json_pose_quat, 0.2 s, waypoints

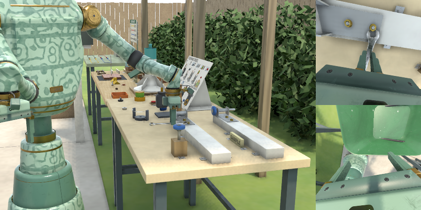R 429 -339 155, 0 0 -100, 0 -100 0, 110. L 391 425 57, 0 0 -100, 79 -62 0, 13. Base. Camera 1473 -839 511, -66 72 -22, 73 68 0
{"right": {"position": [0.429, -0.339, 0.155], "rotation": [0.000, -1.000, 0.000, 0.000], "gripper": 0.110}, "left": {"position": [0.391, 0.425, 0.057], "rotation": [0.001, -0.899, -0.438, -0.002], "gripper": 0.013}, "base": [0.000, 0.000, 0.000]}

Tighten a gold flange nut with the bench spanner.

{"left": {"position": [0.390, 0.430, 0.057], "rotation": [0.002, -0.899, -0.437, -0.002], "gripper": 0.000}}
